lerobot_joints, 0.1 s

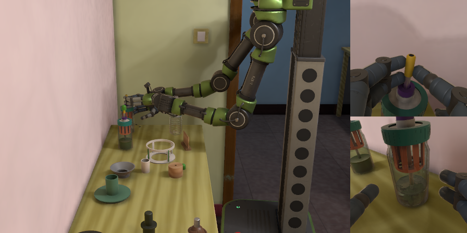R joints 3 25 55 80 -93 -3, 685 -29 76, 60 77 -21, 79 -62 0, 75, tips 0 -46 145, 12 45 147, -12 46 146. L joints -13 9 91 73 -37 24, 719 20 177, 99 -14 -9, -14 -99 4, 6, tips 0 13 145, 12 -11 147, -12 -10 147. Torso joints 537. Camera 205 2053 823, 13 -93 -33, -99 -14 0
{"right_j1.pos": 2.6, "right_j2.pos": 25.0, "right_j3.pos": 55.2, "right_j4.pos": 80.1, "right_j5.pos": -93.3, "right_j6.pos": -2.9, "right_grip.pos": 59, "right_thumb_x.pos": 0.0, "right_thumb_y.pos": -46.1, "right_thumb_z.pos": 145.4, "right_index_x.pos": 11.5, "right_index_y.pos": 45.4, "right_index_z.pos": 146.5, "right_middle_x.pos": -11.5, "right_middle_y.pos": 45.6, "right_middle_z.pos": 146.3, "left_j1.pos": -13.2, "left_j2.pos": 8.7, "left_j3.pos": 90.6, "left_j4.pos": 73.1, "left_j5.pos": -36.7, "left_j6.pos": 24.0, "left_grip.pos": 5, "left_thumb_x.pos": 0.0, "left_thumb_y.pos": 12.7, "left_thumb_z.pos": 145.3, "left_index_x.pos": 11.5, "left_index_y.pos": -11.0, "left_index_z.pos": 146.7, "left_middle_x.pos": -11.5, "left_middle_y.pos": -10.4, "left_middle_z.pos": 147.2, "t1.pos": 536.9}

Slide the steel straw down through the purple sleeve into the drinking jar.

{"right_j1.pos": 2.6, "right_j2.pos": 25.0, "right_j3.pos": 55.3, "right_j4.pos": 80.1, "right_j5.pos": -93.3, "right_j6.pos": -2.9, "right_grip.pos": 60, "right_thumb_x.pos": 0.0, "right_thumb_y.pos": -46.1, "right_thumb_z.pos": 145.4, "right_index_x.pos": 11.5, "right_index_y.pos": 46.2, "right_index_z.pos": 145.8, "right_middle_x.pos": -11.5, "right_middle_y.pos": 45.9, "right_middle_z.pos": 145.7, "left_j1.pos": -13.2, "left_j2.pos": 8.6, "left_j3.pos": 90.4, "left_j4.pos": 73.2, "left_j5.pos": -36.6, "left_j6.pos": 23.8, "left_grip.pos": 8, "left_thumb_x.pos": 0.0, "left_thumb_y.pos": 15.2, "left_thumb_z.pos": 145.3, "left_index_x.pos": 11.5, "left_index_y.pos": -13.5, "left_index_z.pos": 146.7, "left_middle_x.pos": -11.5, "left_middle_y.pos": -12.9, "left_middle_z.pos": 147.2, "t1.pos": 536.8}
